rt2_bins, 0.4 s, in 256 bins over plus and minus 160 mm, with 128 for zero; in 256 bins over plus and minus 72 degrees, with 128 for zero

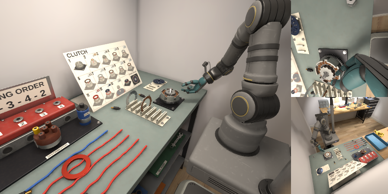R 353 -171 94, 79 61 -9, -2 -11 -99, 5, tips 12 27 104, 13 53 106, 6 36 61. Base. Camera 121 536 452, 48 -72 -51, -82 -57 3

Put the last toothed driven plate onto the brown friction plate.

0 148 149 149 96 124 162 237 128 128 128 128 128 128 127 129 129 128 128 128
